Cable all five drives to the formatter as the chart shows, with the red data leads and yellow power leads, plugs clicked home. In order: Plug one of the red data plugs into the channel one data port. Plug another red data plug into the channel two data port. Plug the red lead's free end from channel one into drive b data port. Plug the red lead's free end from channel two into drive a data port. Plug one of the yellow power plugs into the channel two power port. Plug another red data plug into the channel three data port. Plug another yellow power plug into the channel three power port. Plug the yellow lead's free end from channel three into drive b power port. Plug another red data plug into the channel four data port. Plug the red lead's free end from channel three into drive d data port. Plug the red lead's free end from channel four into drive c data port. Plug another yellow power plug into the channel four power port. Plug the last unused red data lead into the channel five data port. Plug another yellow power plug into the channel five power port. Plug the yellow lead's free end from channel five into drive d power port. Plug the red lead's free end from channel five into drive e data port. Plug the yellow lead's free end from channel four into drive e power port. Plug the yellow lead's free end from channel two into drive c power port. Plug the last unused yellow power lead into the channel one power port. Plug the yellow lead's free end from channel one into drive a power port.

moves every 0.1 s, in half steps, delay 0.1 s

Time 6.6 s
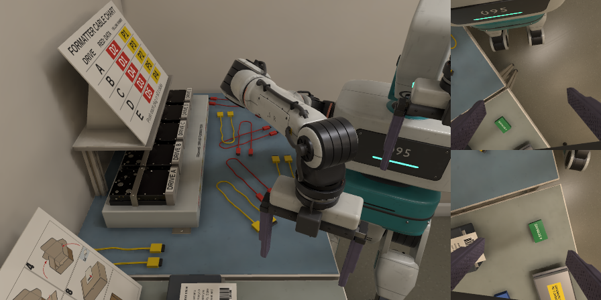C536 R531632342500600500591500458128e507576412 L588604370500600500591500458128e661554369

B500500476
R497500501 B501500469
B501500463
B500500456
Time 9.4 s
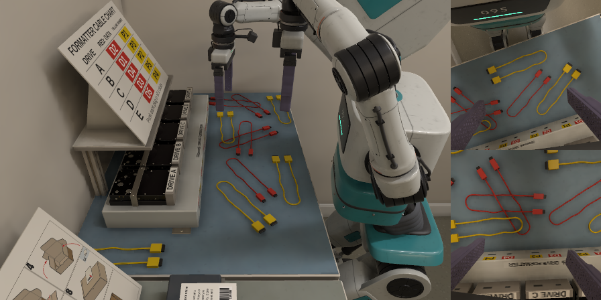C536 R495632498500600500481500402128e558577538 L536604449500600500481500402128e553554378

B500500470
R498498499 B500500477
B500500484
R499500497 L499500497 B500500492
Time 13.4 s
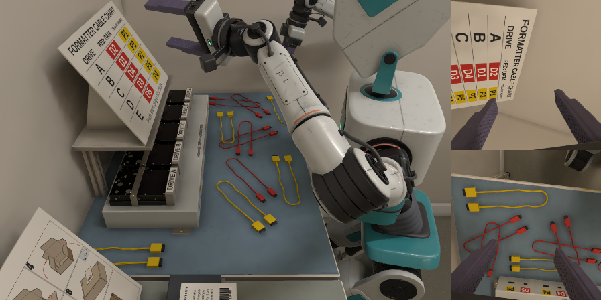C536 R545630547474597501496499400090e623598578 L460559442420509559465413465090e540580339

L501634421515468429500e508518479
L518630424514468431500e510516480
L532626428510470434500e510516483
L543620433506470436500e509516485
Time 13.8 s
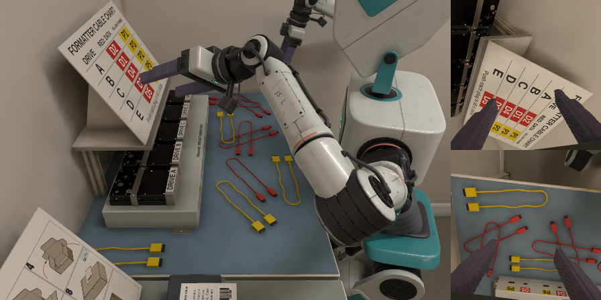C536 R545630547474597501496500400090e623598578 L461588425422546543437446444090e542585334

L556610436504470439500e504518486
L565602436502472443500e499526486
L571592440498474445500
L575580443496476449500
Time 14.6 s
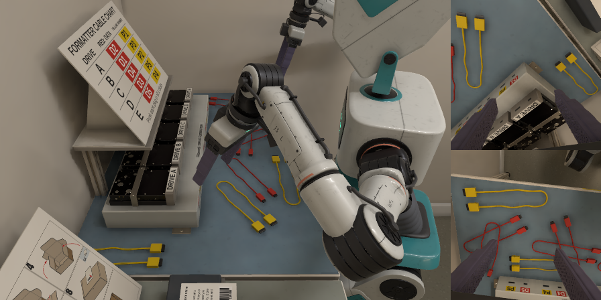C536 R545630547474597501496500400090e623598578 L491626399467593519442496419090e544595327

L539520475494492480500
L512506491
hold
L500500500498500499500
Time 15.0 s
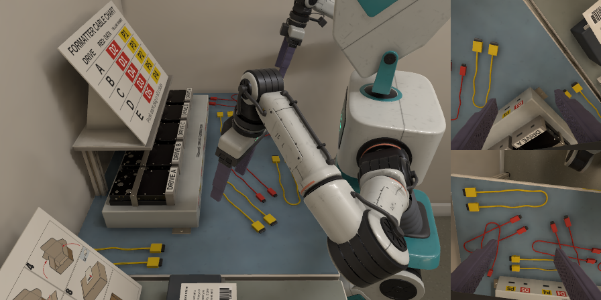C536 R545630547474597501496500400090e623598578 L498630395478596514446500416090e546597325

hold
B500500501
B500500509
B500500523
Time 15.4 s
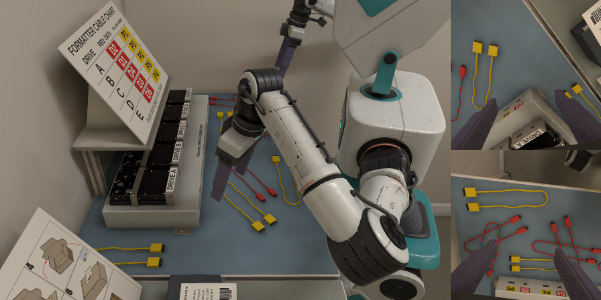C536 R545630547474597500496500400090e622598578 L498630394478597514447500415090e546596325

B500500539
R499500497 L499500497 B500500552
B500500562
R498500499 B500500567
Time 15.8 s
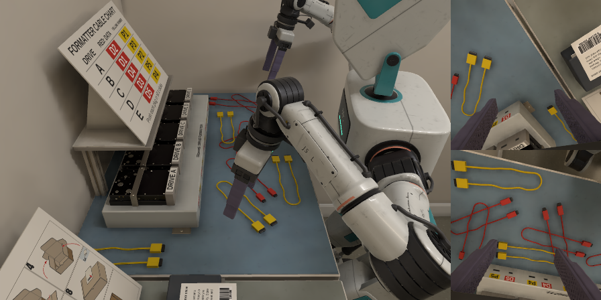C536 R532630537474597497509499400090e608598578 L505630380477597511458500409090e559596319

R498500499 L500500500500498500500 B500500568
B500500565
L500500500500500500500 B500500558
B500500547
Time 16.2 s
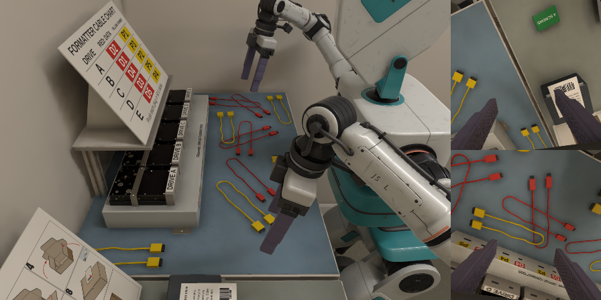C536 R514630519476597492529500404090e580598574 L520630359475597506478500402090e585596311

B500500533
R501500503 B500500517
L499500502
R501500503 L498500503
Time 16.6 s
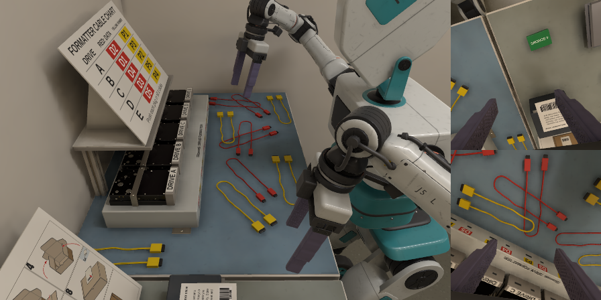C536 R508630511476597490537500407090e566598570 L527630352474597504486500401090e599597308

L499500502
hold
hold
hold
R504508482500488500460
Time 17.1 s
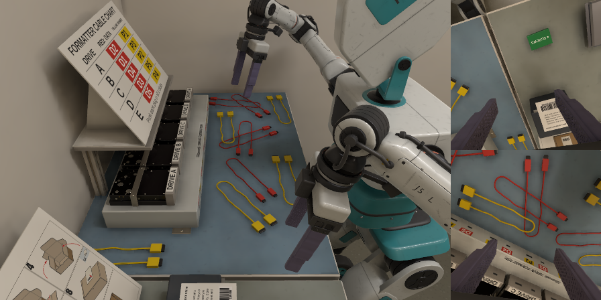C536 R509630511476597490537500407090e567598570 L527630352474597504486500401090e599596309

R506516459500474500460
R510526434500458500460
R514534412500444500500
R516540400500434500500e463480475
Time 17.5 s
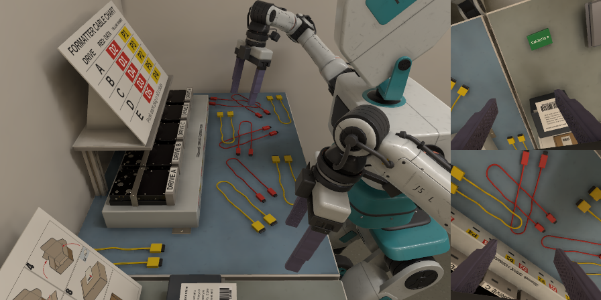C536 R510633503479597486553500415090e564597569 L527630352474597504486500401090e599596309

R519542392498430499460e455476466
R518542389497428501473e446478458
R518542389497428501500e438482448
R518542389497430501500e431486440
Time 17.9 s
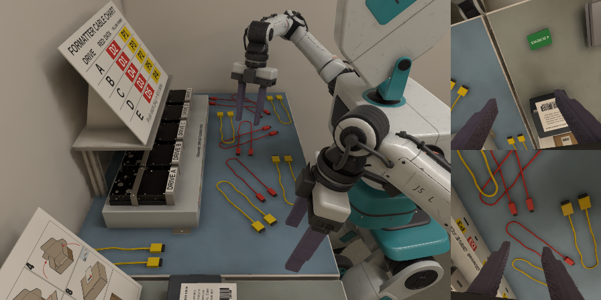C536 R514643477490597477591500459050e554592561 L527630352474597503486500401090e599596309

R518542389497430501500e427490427
R517542391497428501500e426496418
R517544391497430501500e427506409
R517540395499432502500e433512403
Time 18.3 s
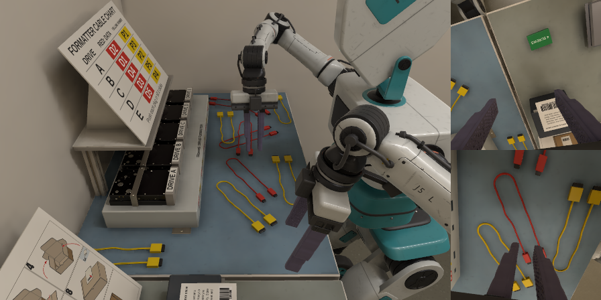C536 R518653453504597475599499511023e538589545 L527630352474597503486500401090e599596309

R514536403499438502500e443516405
R511528425497452501500e460516424
R508520449497468501500
R502510473497484501500
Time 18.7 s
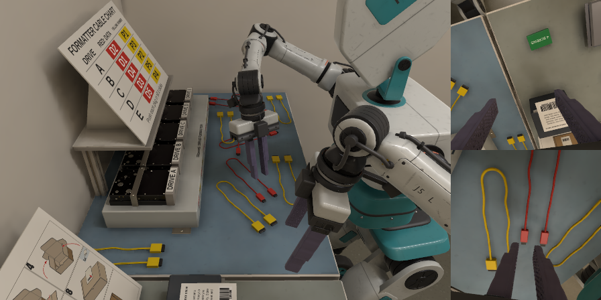C536 R521660435514597478586499550023e525592525 L527630352474597504486500401090e599596309

hold
hold
R500500500500500500500
R500500500
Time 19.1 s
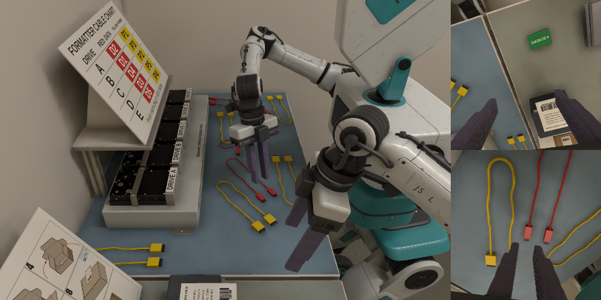C536 R521661433514596478584500554023e524593522 L527630352474597504486500401090e599596309

R500504500
R502518501
R502536501500502500500
R502554501502504501500
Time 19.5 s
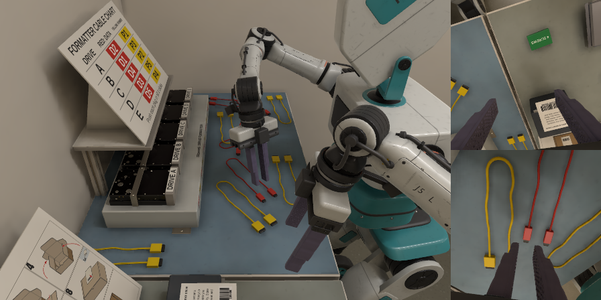C536 R521664433515596478584500554023e523594522 L527630352474597504486500401090e599596308

R500566500e492520498
R502560501
R500542500
R500522500
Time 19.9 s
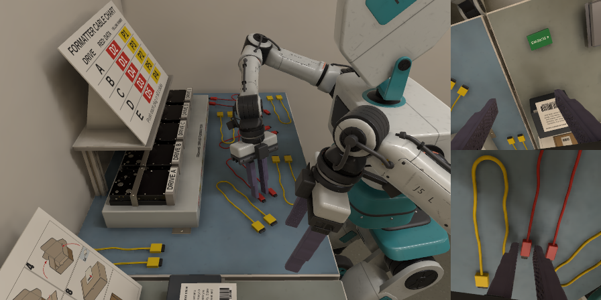C536 R522676433514597479585499553023e522599521 L527630352474597504486500401090e599596309

hold
hold
R500498500500502500477
hold
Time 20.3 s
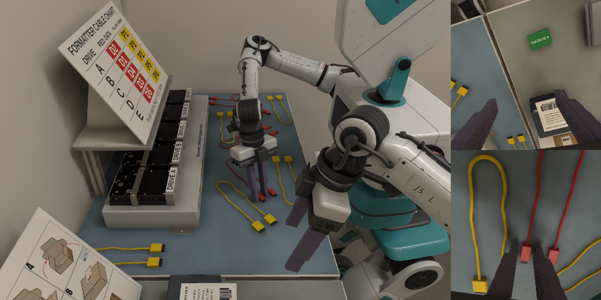C536 R522678433514597479585500553023e521600521 L527630352474597504486500401090e599596309

R500500500
hold
hold
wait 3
R500480500
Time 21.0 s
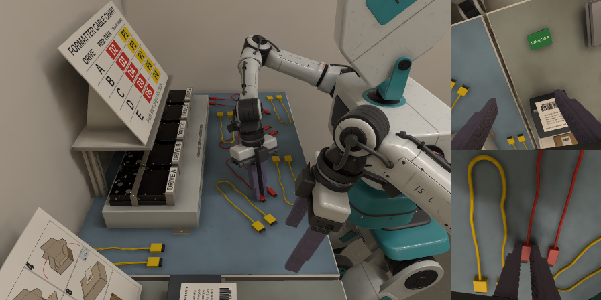C536 R522678433514597478585500552014e521600521 L527630352474597504486500401090e599596309

R498460499500504500500
R489444495499520502500e513466506
R480440490500540500500e515460502
R473458483500558500500e515460495
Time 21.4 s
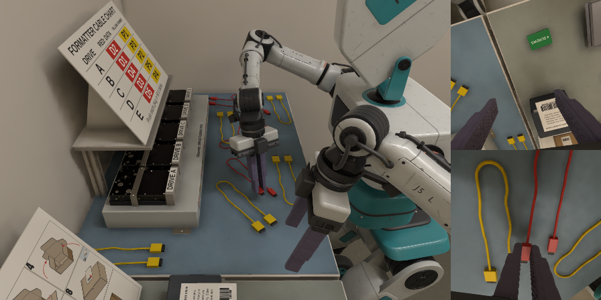C536 R520669432510597477590500543014e523596522 L527630352474597504486500401090e599596309

R468484480500570500500e512466488
R464498478498576499500e510468483
R463500480498576499500e511466474
R463498480500576500500
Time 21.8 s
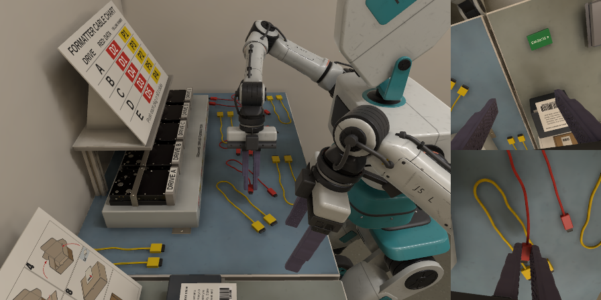C536 R513665428498597474600500491014e525588519 L527630352474597504486500401090e599596309

R463498480500576500500
R465498481500576500500
R465498481500576500500e514466446
R463498480500576500500e517466438
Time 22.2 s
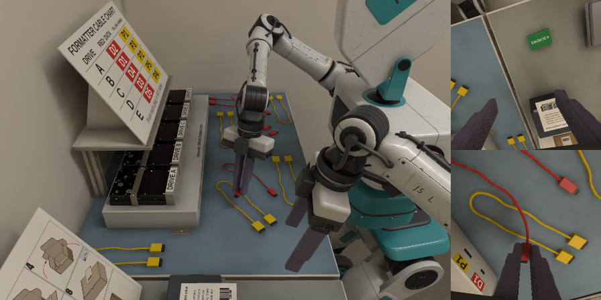C536 R505665424485597480579499439014e527582511 L527630352474597504486500401090e599596309

R463500480500576500500e516474435
R465500481500578500500e514482434
R463502480499576502500e511492432
R458514481499566502500e505506435
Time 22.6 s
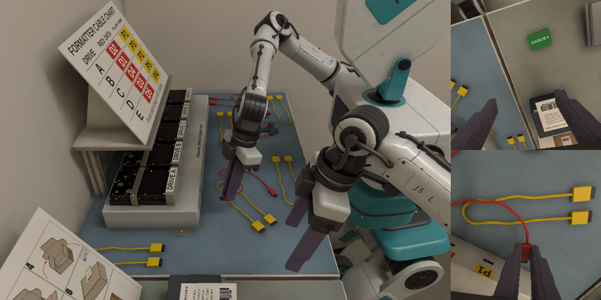C536 R497664420477597492532499405014e531576496 L527630352474597503486500401090e599596309

R450528486499554502500e496522441
R456534492498534499500e491528462
R467530496
R482518499499502502500
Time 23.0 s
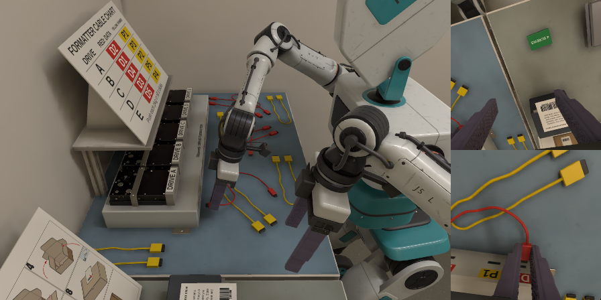C536 R487670417475597500499499400014e530580484 L527630352474597504486500401090e599596309

R495506501
hold
hold
R495500501
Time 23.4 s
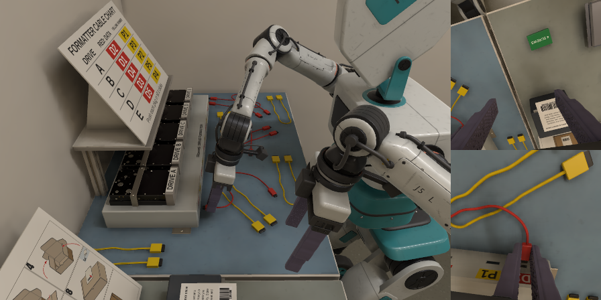C536 R486672417474597500498499400014e529581483 L527630352474597504486500401090e599596309

R490500501
R486502501
R486500501
R484500500
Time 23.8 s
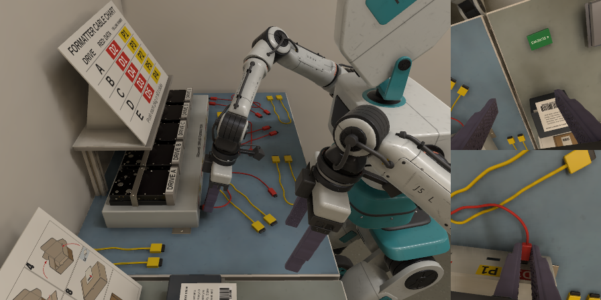C536 R484672417475597499498499400014e528582483 L527630352474597504486500401090e599596309

R479500499
R477500500
R474500501
R474500501
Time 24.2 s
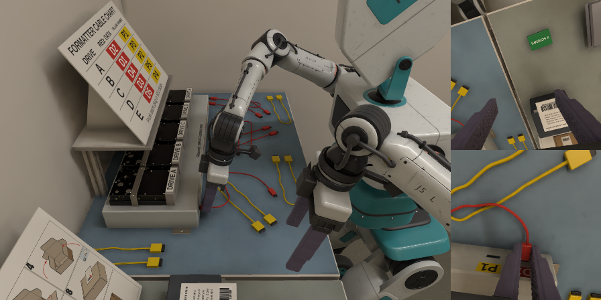C536 R482672417476597500499499400014e527584483 L528630352474597504486500401090e599596309

hold
R490500501
R497500501
hold
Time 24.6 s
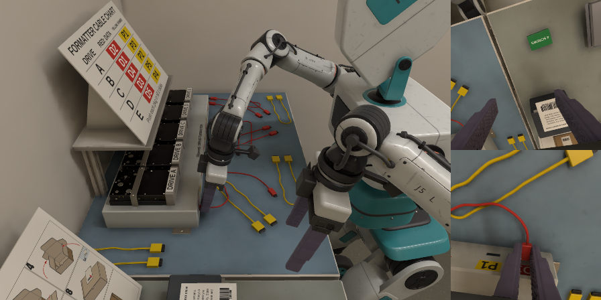C536 R482672417476597500499499400014e527585483 L527630352474597504486500401090e599596309

R497500501
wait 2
R500500500
R502500501
R504500500
